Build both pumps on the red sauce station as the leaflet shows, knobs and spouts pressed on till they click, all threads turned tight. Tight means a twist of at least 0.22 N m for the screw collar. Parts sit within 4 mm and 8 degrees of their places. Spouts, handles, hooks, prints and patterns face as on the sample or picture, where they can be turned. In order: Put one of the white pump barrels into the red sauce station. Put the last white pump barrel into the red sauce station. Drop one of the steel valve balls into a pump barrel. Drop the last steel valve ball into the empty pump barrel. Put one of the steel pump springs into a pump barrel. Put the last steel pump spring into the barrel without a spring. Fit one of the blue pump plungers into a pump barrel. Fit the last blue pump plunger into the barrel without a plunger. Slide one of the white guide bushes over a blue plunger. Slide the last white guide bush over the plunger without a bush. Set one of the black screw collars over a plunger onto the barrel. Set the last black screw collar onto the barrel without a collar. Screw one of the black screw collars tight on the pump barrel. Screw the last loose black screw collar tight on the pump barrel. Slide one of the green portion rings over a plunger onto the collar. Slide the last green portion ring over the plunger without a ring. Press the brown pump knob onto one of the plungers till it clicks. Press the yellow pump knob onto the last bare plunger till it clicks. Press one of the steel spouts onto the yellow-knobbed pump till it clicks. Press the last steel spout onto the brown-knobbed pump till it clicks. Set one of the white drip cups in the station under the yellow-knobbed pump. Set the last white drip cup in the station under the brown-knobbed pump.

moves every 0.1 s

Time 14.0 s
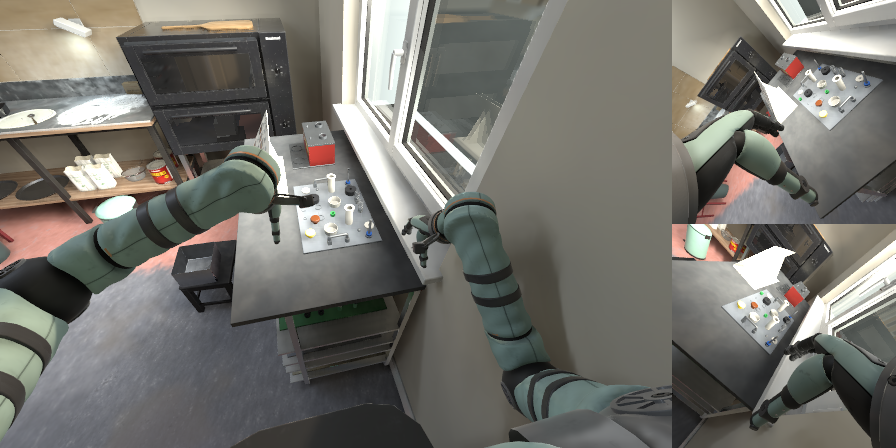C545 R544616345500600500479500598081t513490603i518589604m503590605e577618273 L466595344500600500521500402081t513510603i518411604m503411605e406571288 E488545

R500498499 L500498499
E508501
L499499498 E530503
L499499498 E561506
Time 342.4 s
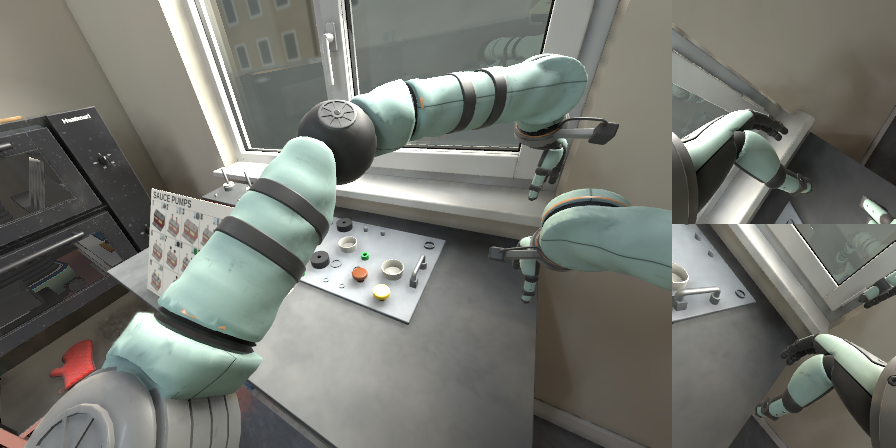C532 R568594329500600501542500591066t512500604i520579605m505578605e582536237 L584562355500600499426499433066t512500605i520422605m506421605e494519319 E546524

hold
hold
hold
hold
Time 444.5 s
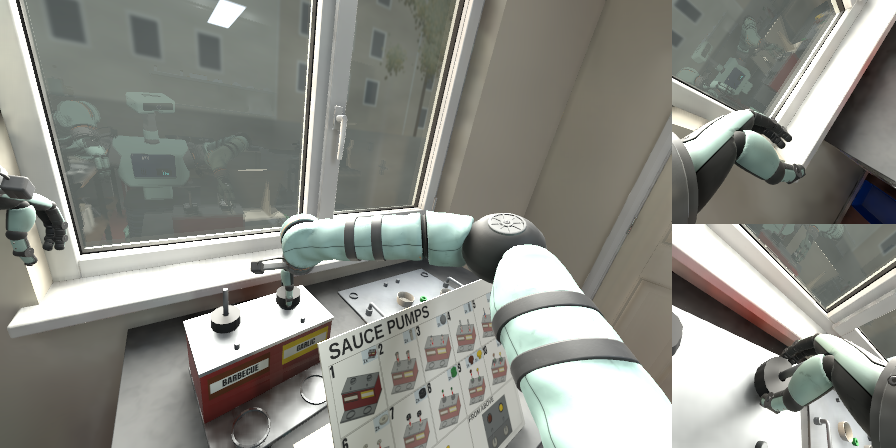C520 R482591371499600500489500599047t513510605i520569605m506570605e556530319 L393557338500600500525500403034t513484605i520438605m505437605e403535244 E468510

R500499498500555499500e446488494
R500499498500556499500
R500499498500556499500
R501499498500555499500
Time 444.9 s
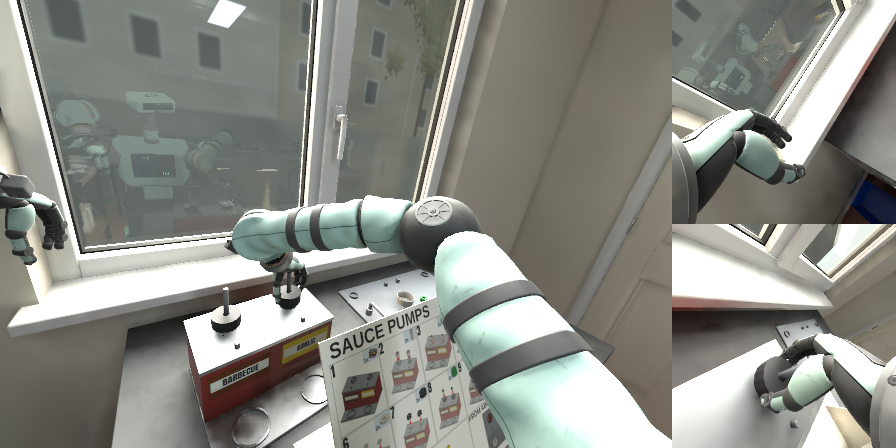C520 R483591371500600500559500581047t513509605i520568605m506569605e533526316 L393556337500600500525500403034t513484605i520438605m505437605e403535244 E468510

R501499498500550499500t500515498i499493499m500492498
R500498497500531500500t500505500i500498500m500497500
R500498497500511500500t500499500i500501500m500501500
Ri500501500m500501500
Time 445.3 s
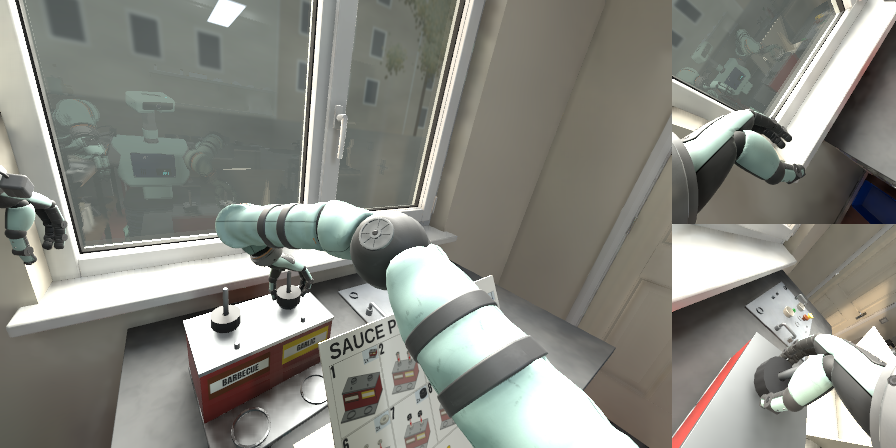C520 R483590371500600500590500543050t513508605i520570605m506571606e519531313 L393556337500600500525500403034t513484605i520438605m505437605e403535244 E468510

R501499497500496500500t500498500i500502500m500501500
R501499498500476500500t500498500i500502500m500502500
R501499498500456500500t500494500i500505500m500505500
R501498498500447500500t500495500
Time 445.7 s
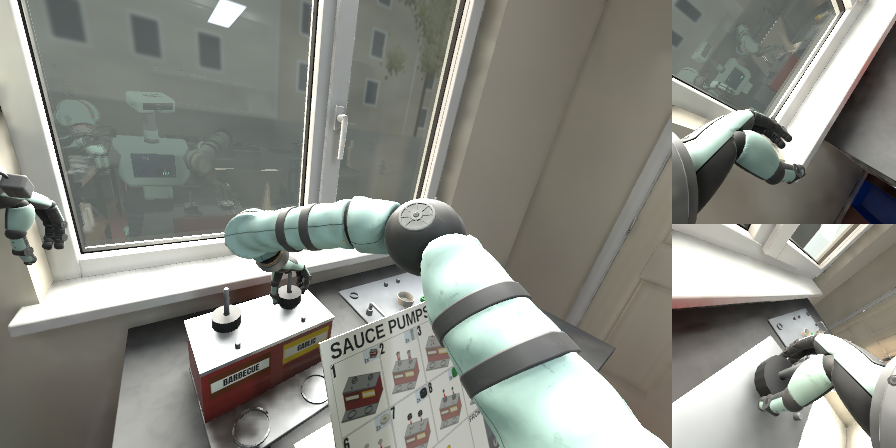C520 R483591371501600500562499578058t513505605i521574605m506575606e529527315 L393556337500600500525500403034t513484605i520438605m505437605e403535244 E468510

R501498499499445501500t500497500m500503500e550498511
R501498499499446501500
R500498499500446501500
R501499499500445501500m500499500
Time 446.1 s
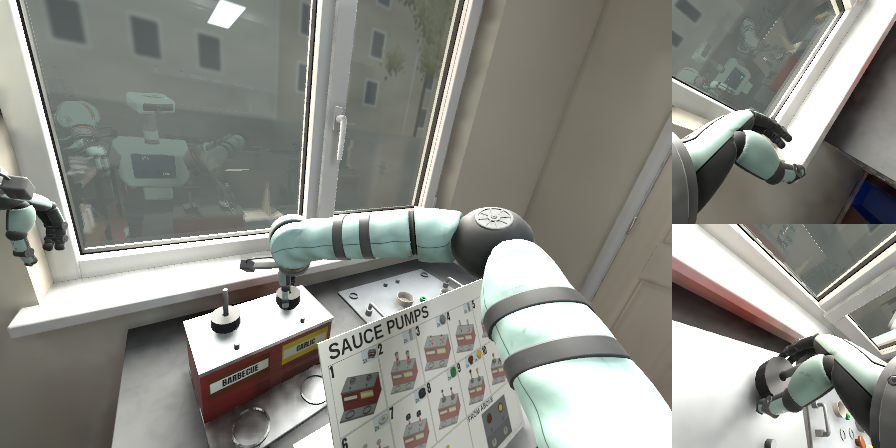C520 R482591370500600500484500599061t513503605i521576605m506576606e551528319 L392557338500600500525500403034t513484605i520438605m505437605e402535244 E468510

R501499499499445500500t500502500i499497500m500497500
R501499499499446500500t500504500i499495500m500495500
R501499500500446501500m500495500
R501499500500446501500t500504500i500495500m500495500
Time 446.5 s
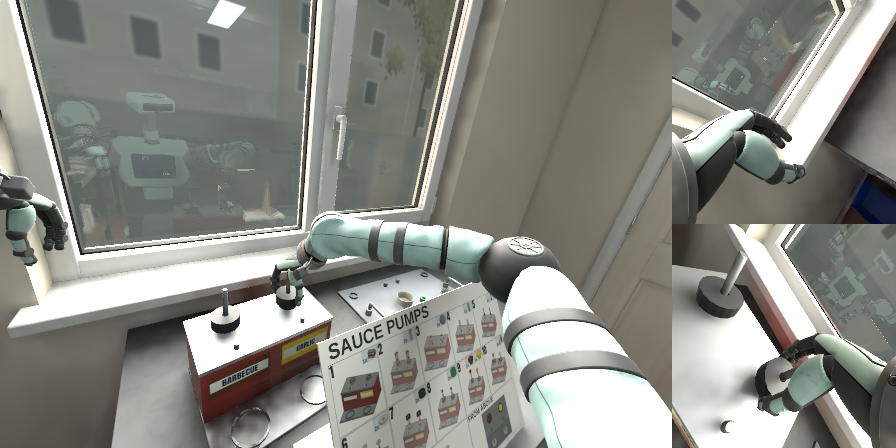C520 R482591371502600501416501554053t513506605i520571605m506572606e565538321 L392557338500600500525500403034t513484605i520438605m505437605e402535244 E468510

R501499500499450501500t500504500i500495500m500495500
R500499499499468502500t500504500i501500500m500499500
Rt499500500i501500500
R500498498t499508500i500497500m500497499
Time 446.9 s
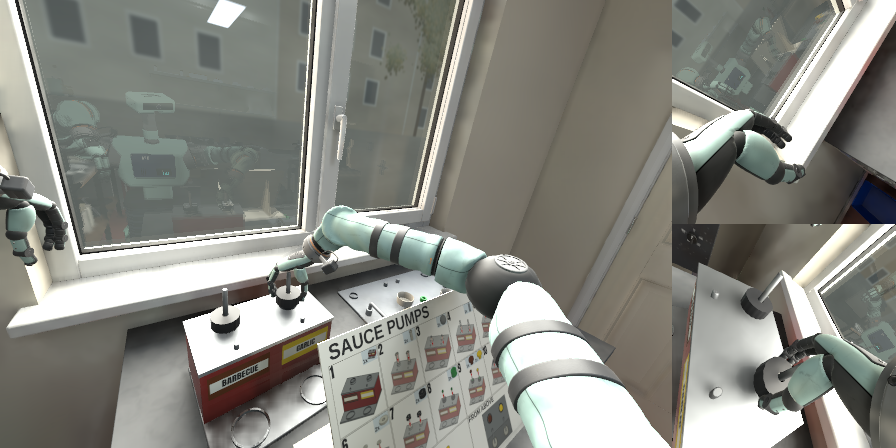C520 R482591370499600500402499519051t513507605i521570605m506570606e563546323 L393557338500600500525500403034t513484605i520438605m505437605e402535244 E468510

R500498498500500500500t500515498i499493499m500493498
Rt501520497i499490499m500490498
R500499499500504500500
R500498499500523499500t501520497i499490499m499489498
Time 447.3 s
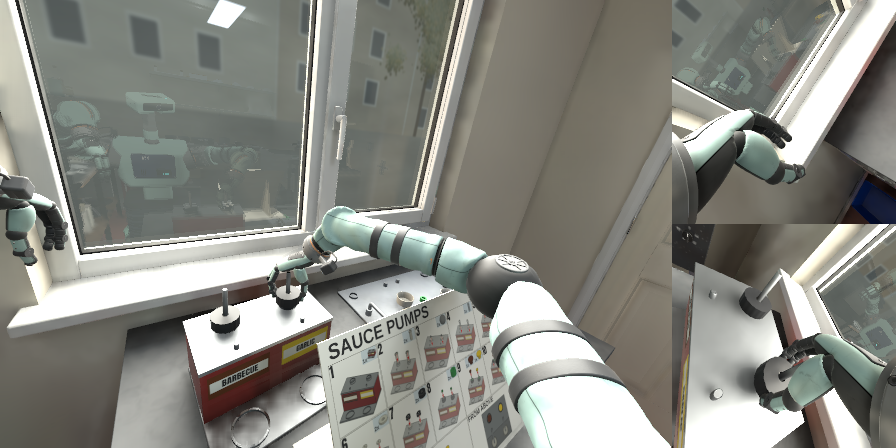C520 R482591371499600500402499521048t513509604i520568605m506569605e564546323 L392557338500600500525500403034t513484605i520438605m505437605e402535244 E468510

R500498499500544499500m499489498e503472494
R500499498501553500500
R500499498500554500500t500520497i499490499
R500499498500554500500
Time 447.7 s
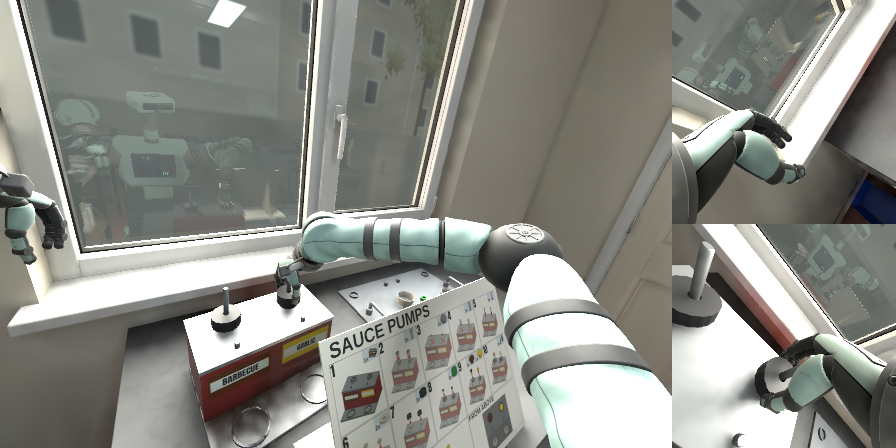C520 R482591370500600499450501587047t512510604i520568605m505569605e563533320 L393556337500600500525500403034t513484605i520438605m505437605e403535244 E468510

R500499498500555500500
R500499498500555500500
R501498498501556499500e444488494
R501499498500555499500
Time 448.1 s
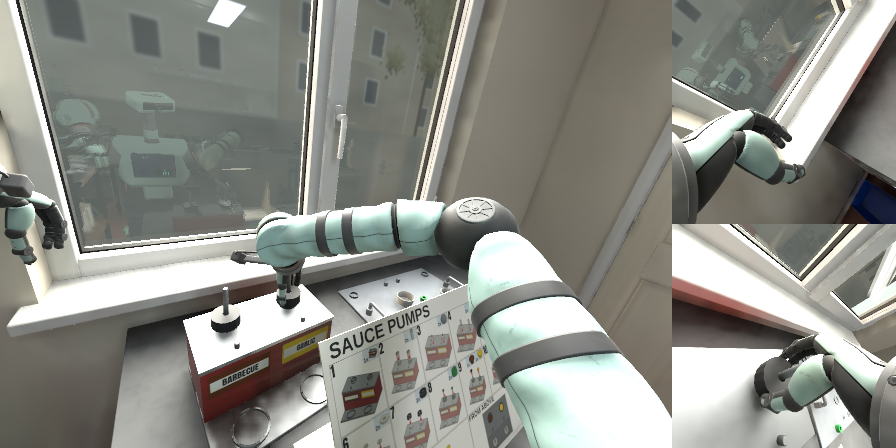C520 R483591371499600500531500595047t513509604i521568605m505569605e545526318 L393556337500600500525500403034t513484605i520438605m505437605e403535244 E468510

R501499498500555499500
R501499498500555499500
R501499497500551499500t501515498i499492499m500492498
R500498497500532500500t500505500i500497500m500497500
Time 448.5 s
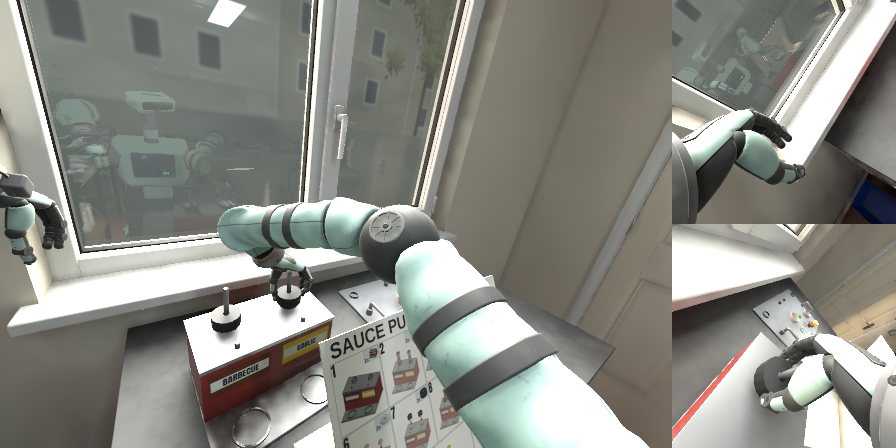C520 R483591371500600500588500547048t513509604i521569605m505570605e522529313 L393556337500600500525500403034t513484605i520438605m505437605e403535244 E468510

R500498497500511500500t500499500i500501500m500501500
Rt500498500i500501500m500501500
R501499497500495500500t500498500i500502500m500501500e504506504
R501499498500476500500t500498500i500502500m500502500
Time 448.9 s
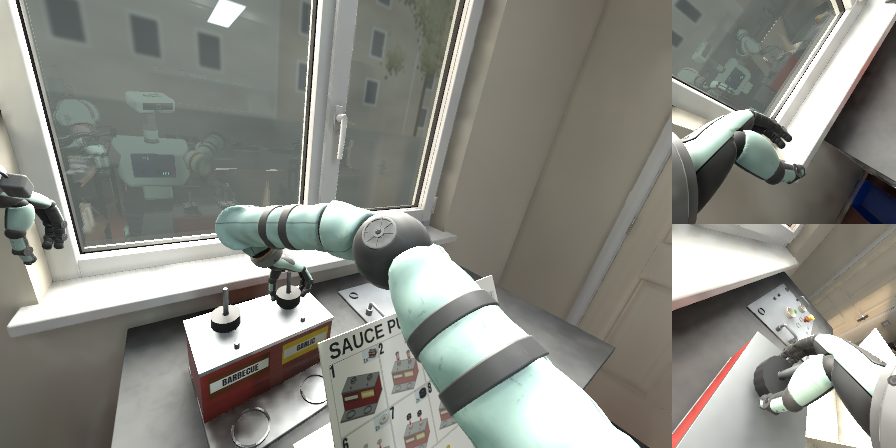C520 R483591371501600500587500550052t513507605i521571605m505572605e520532314 L393556337500600500525500403034t513484605i520438605m505437605e403535244 E468510

R501499498500456500500t500495500i499505500m500505500
R501498498500447501500i499505500
R501498499500445501500m500503500
R501499499500445500500i500501500
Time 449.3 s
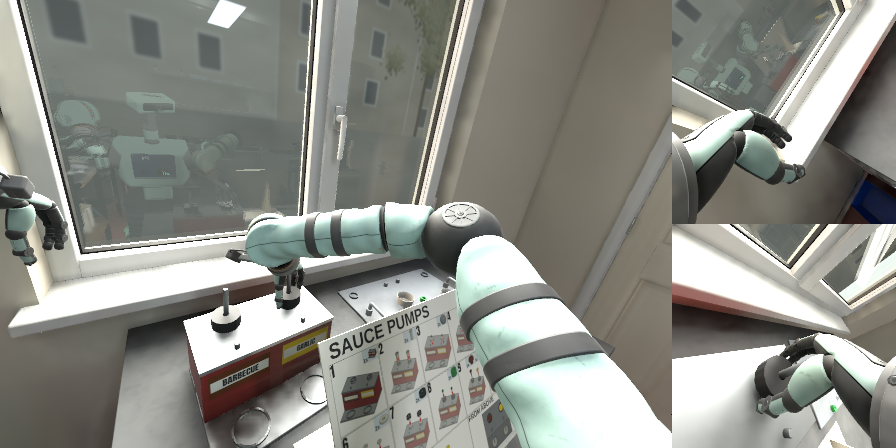C520 R482591371500600500525500597061t513503605i520576605m506576605e541528318 L393556337500600500525500403034t513484605i520438605m505437605e402535244 E468510

R500499499499445500500
R500498499499446501500e543517505
R501498499500446501500t500503500i500497500m500497500
R501499499500445501500t500505500i499495500m500495500
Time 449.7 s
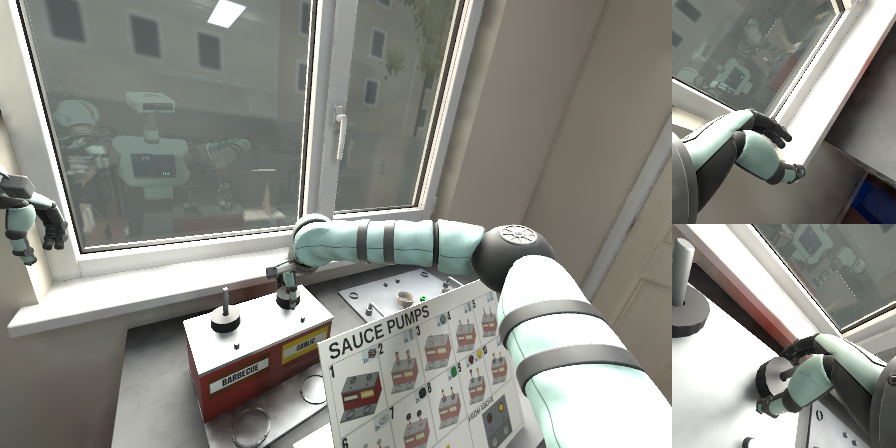C520 R482591370501600500445500584059t513504605i520575605m506575605e561534320 L393556337500600500525500403034t513484605i520438605m505437605e402535244 E468510

R501499500499445501500i499495500
R501498500499446501500t499505500i500495500m500495500
R500498500500449501500t499504500i500495500m500495500
R500499499500468501500t500504500i501500500m500500499
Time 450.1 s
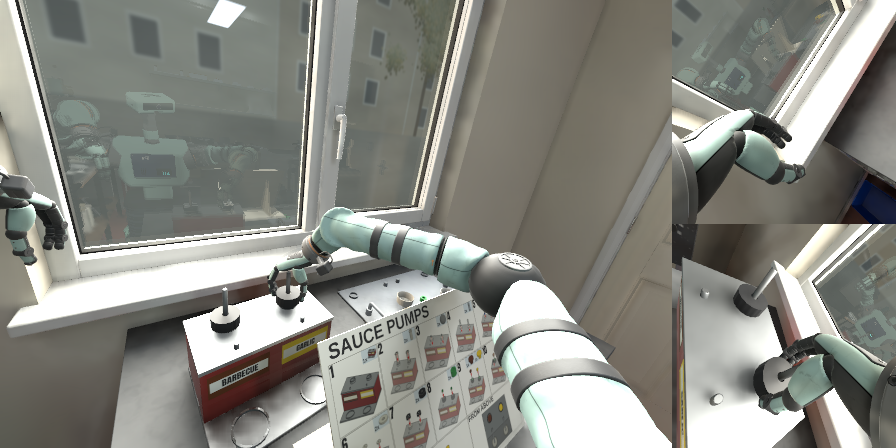C520 R482591371500600500403500523050t513507605i520569605m505570606e564545322 L393556337500600500525500403034t513484605i520438605m505437605e402535244 E468510

R500499498500488501500i500499500m500499499
Rt500512499i499496500m500496499
Rt500518498i499491500m500491499
R499499499500505500500t500519497i499490499
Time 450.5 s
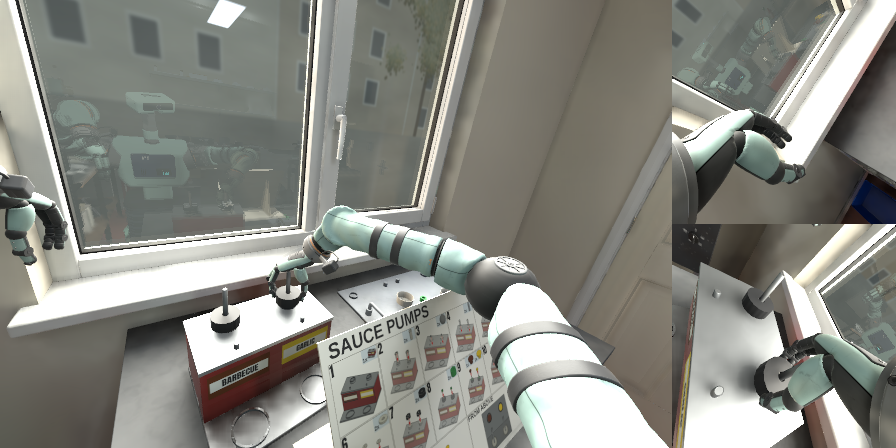C520 R482591371500600500402500518048t513509605i520569605m505570605e563547323 L393556337500600500525500403034t513484605i520438605m505437605e402535244 E468510

R499499499500524500500t500520497i499489499m500489498
R500499499500544499500e504474494
R500499498500552500500t501521497
R500499498500554500500
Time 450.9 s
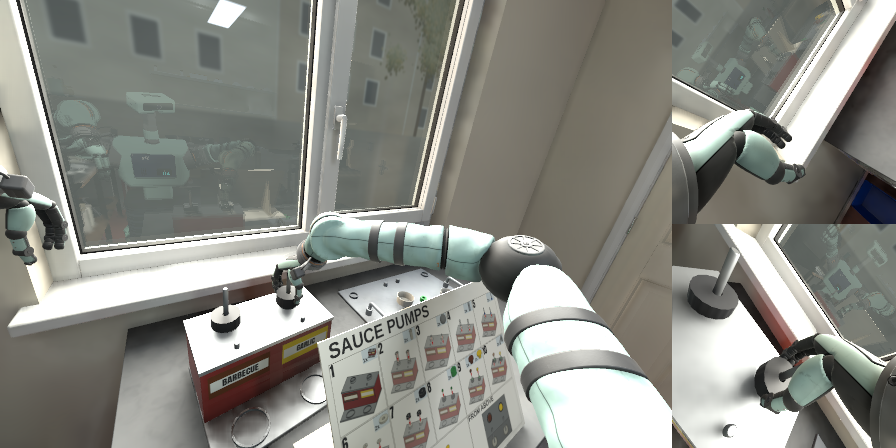C520 R482591371500600500426500567047t512509604i520568605m506569605e565538321 L393556338500600500525500403034t513484605i520438605m505437605e402535244 E468510

R500499499500555500500
R500499499501555500500
R501499498501555500500e452484497
R501499498500555500500
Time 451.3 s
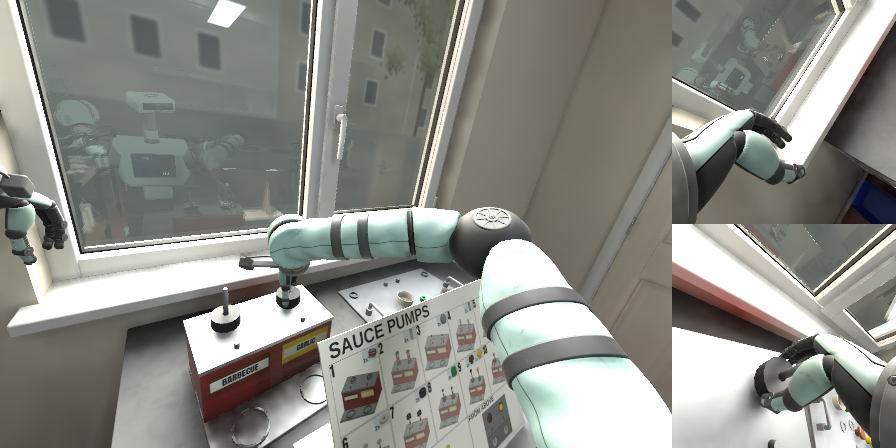C520 R482591371499600500500500600047t513510605i520568605m506569605e551529319 L393556337500600500525500403034t513484605i520438605m505437605e403535244 E468510

R501499498500555499500
R501499498500555499500
R501499498500555499500
R501499497500551499500t501515498i499492499m499492499
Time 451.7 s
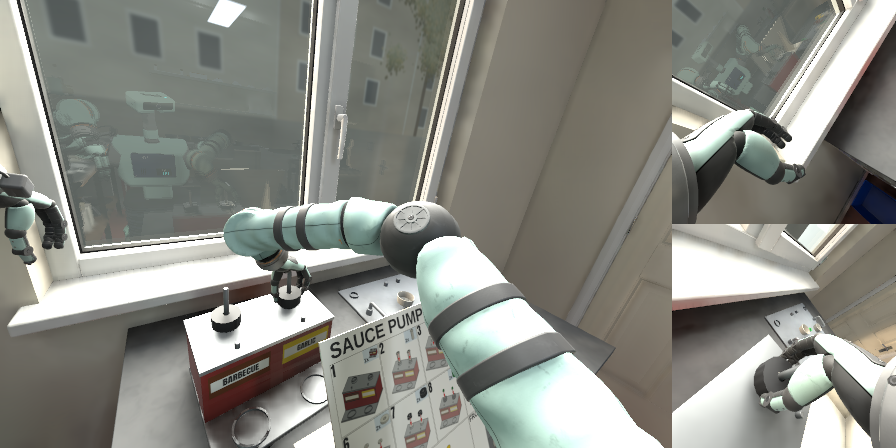C520 R483591371500600500581500559047t513509605i520568605m506569605e528528315 L393556337500600500525500403034t513484605i520438605m505437605e403535244 E468510

R500499497500531500500t500505500i500497500m500498500
R500499497500511500500t499500500i500501500m500501500
Rt500498500i500501500m500501500
R501499497500495500500t500498500i500502500m500501500
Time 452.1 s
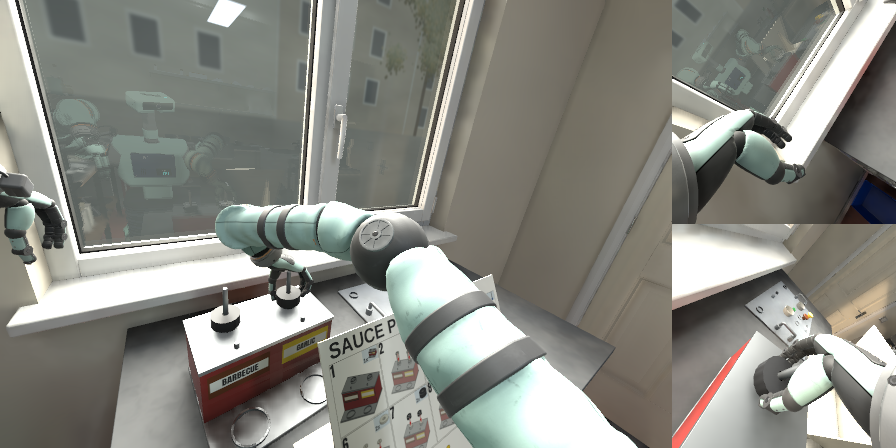C520 R483591371500600500590500543051t513508605i521570605m506571605e519532313 L393556337500600500525500403034t513484605i520438605m505437605e402535244 E468510

R501499498500476500500t500498500i500502500m500502500
R501499499500456500500t500495500i499505500m500505500
R501498499500447500500
R501498498500446501500t499497500m500503500e551499511
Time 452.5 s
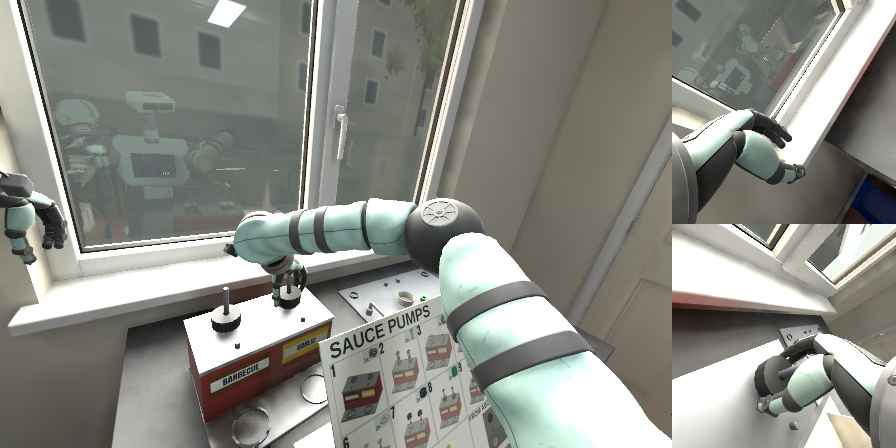C520 R483591371501600500545499589060t513504605i520575606m506576605e535527317 L393556337500600500525500403034t513484605i520438605m505437605e403535244 E468510

R500498499499445501500i500501500
R500499499499445500500
R501499499500445501500
R501498499500446501500t500502500i500498500m500497500e536519504
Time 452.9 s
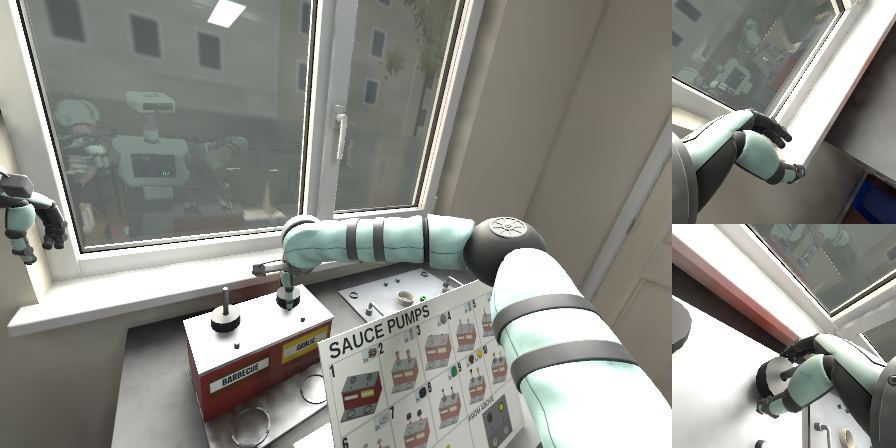C520 R482591370501600500464500593061t513503605i520576606m506576605e557532320 L393556337500600500525500403034t513484605i520438605m505437605e402535244 E468510

R501498499500446501500t500504500i500496500m500495500
R501498500499445501500t500504500i500496500
R501499501499446501500t500504500i500496500m500495500
R501499500500449501500t500504500i500496500m500495500
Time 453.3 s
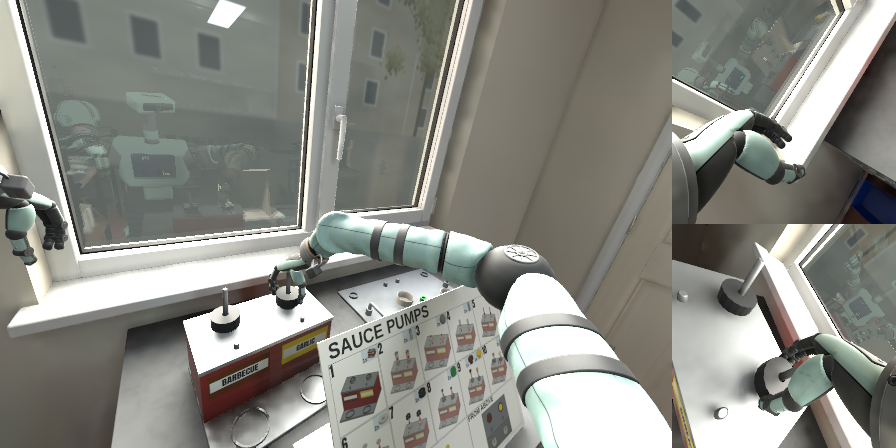C520 R482591371501600500411501546053t513507605i520572606m506572605e565542322 L392556338500600500525500403034t513484605i520438605m505437605e402535244 E468510

R500499499500468502500t500504500i500496500m500499500
R500498498500489501500t500499500i500495500m500501500
R500498498500498500500t499500500i500501500m500499500
Rt499507500i500497500m500495500
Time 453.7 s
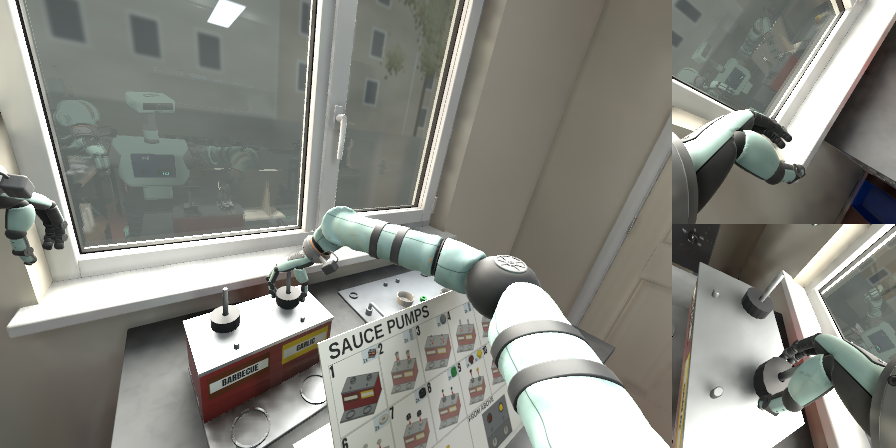C520 R482591371500600500402500518052t513506605i520570606m506570605e563546323 L393556337500600500525500403034t513484605i520438605m505437605e402535244 E468510

Rt500516499i499494500m500492499
R500499499500504500500t501521497i499490499m500490498
R500499499500524499500
R500499499500544499500t501520497i499490499m499489498e503473494
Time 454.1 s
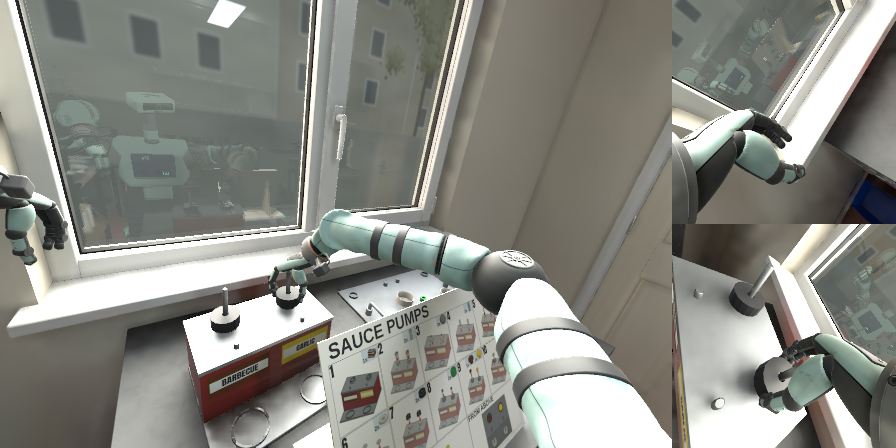C520 R482591371500600500406501534048t513509605i520568606m506569605e564544322 L393556337500600500525500403034t513484605i520438605m505437605e402535244 E468510

R500499498501552500500
R500499498500554500500
R500499498500555500500
R500499498501555500500
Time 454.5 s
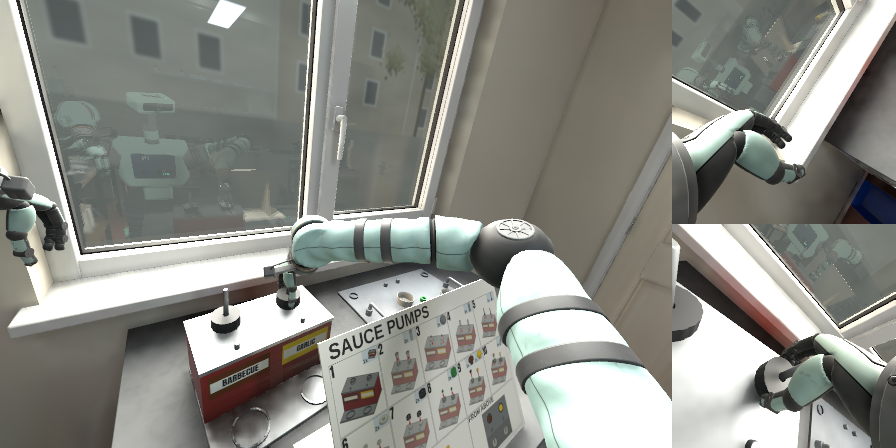C520 R482592371500600499460501591047t513509605i520569606m505569605e559532320 L392557338500600500525500403034t513484605i520438605m505437605e403535244 E468510

R500499498501555500500
R501499498500555500500e446488494
R501499498500555499500
R500499498500555499500
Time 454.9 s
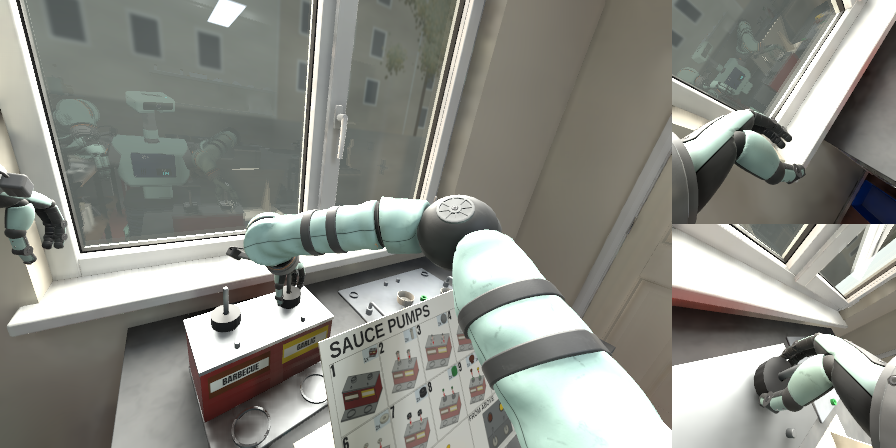C520 R483591371500600500550500587047t514509605i520568606m505569605e539526317 L393556337500600500525500403034t513484605i520438605m505437605e403535244 E468510

R501499498499555499500
R501499497499552499500t500515498i499492499m500492498
R500499497500532500500t500505500i500498500m500498500
Rt500499500i500501500m500501500
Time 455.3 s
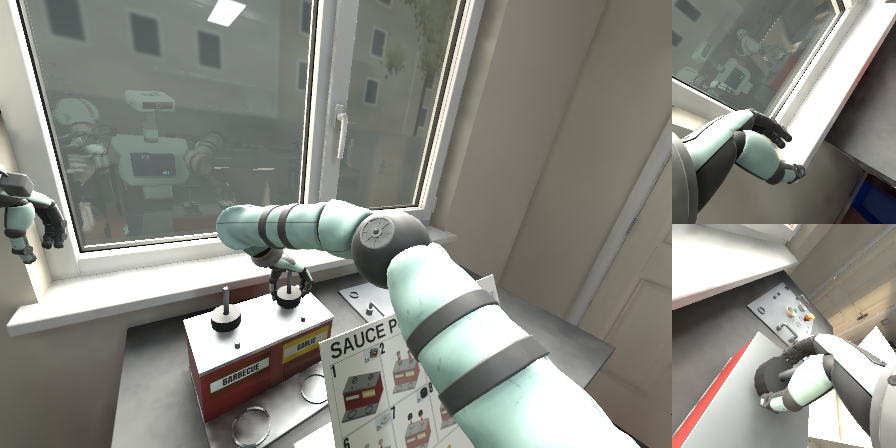C520 R483591371500600500590500544048t513509605i520569606m505570605e520531313 L393556337500600500525500403034t513484605i520438605m505437605e403534244 E468510

R501498496500501500500i500501500m500501500
R500498497500496500500t500498500i500502500m500501500
R500499498500477500500t500498500i500502500m500502500
R501499499500456500500t500495500i500505500m500505500
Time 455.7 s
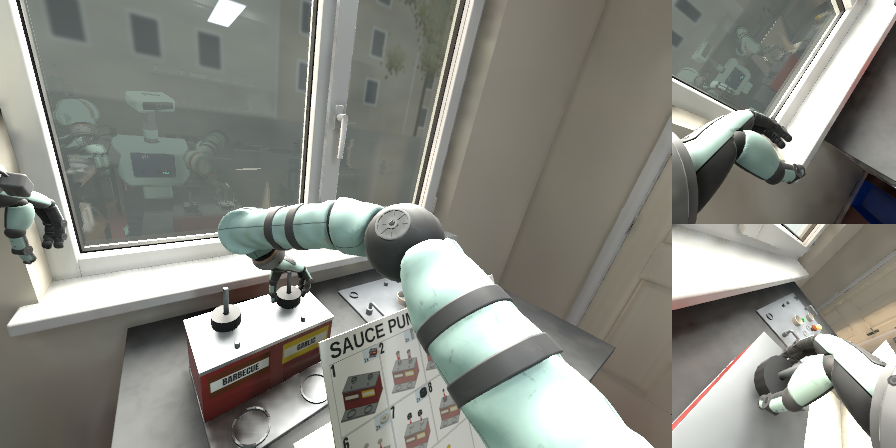C520 R483591370500600500577500564054t514506605i520572606m505572606e523529314 L393556337500600500525500403034t513484605i520438605m505437605e403535244 E468510

R501498498500447500500t499496500i500505500m500505500
R501498498500445500500i500503500
R501499499499445501500m500501500e552506510
R501499500499445501500
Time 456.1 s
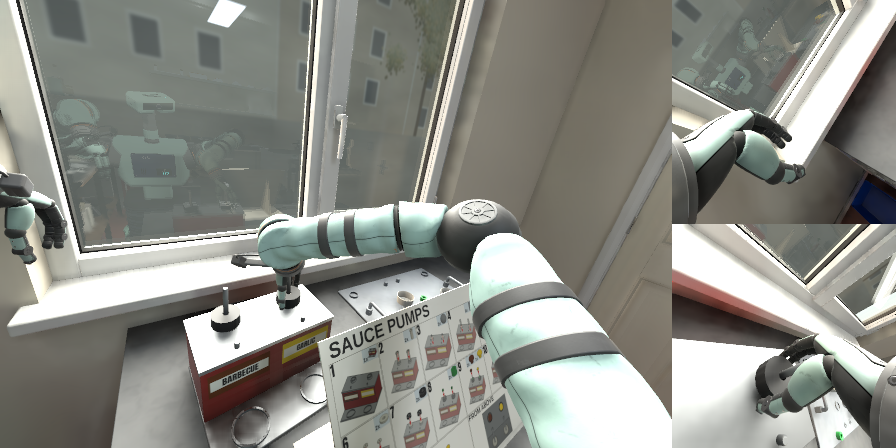C520 R482591370500600500504500600061t513503605i520576606m505576606e546527318 L393556337500600500525500403034t513484605i520438605m505437605e402535244 E468510

R501499499500445501500
R501498499500446501500t500502500i500499500m500498500
R501498499500446500500t500504500i500496500m500495500
R501499500500446500500
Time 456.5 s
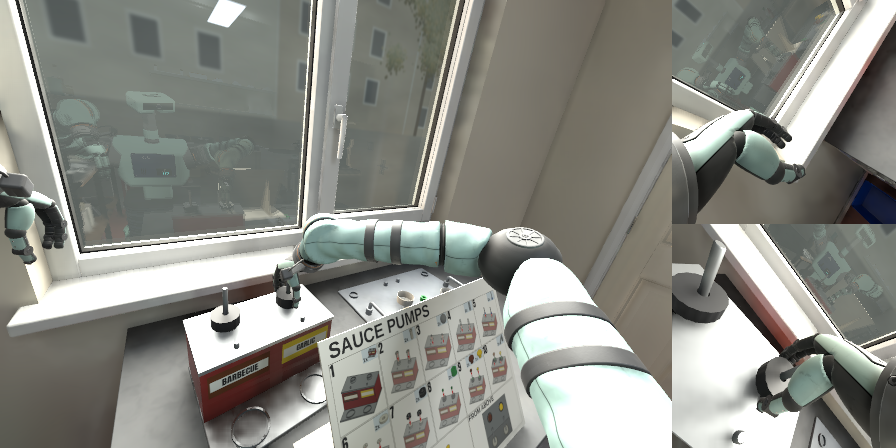C520 R482591370501600500429501571057t513505605i520574606m505573606e563535320 L393556337500600500525500403034t513484605i520438605m505437605e402535244 E468510

R501499500499446501500t499504500i500496500m500495500
R501498500499449501500t499504500i500496500m500495500
R500499499500468502500t500504500i500496500m500500499
R499499499500489502500t500499500i500496500
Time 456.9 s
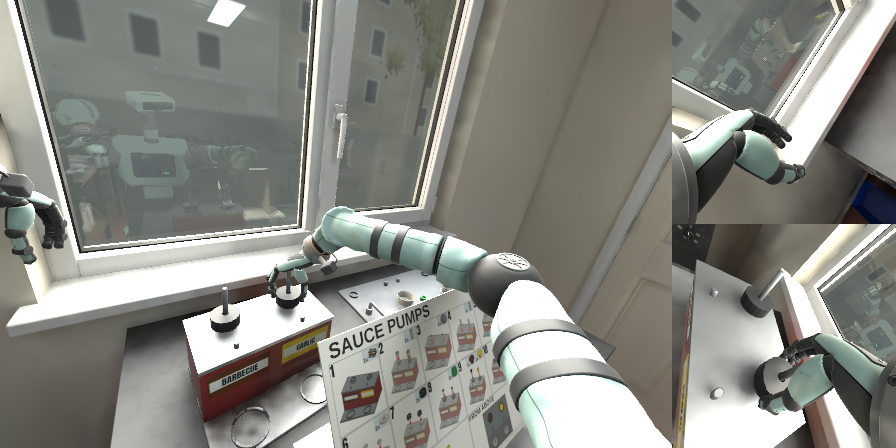C520 R482591370499600500402499519051t513507605i520570606m505570605e564545322 L393556337500600500525500403034t513484605i520438605m505437605e402535244 E468510

R500498498500498500500i500496500
Rt499506500i500498500m500496500
Rt500514499i499494499m500492499
R500499499500504500500t501521498i499491499m500489499
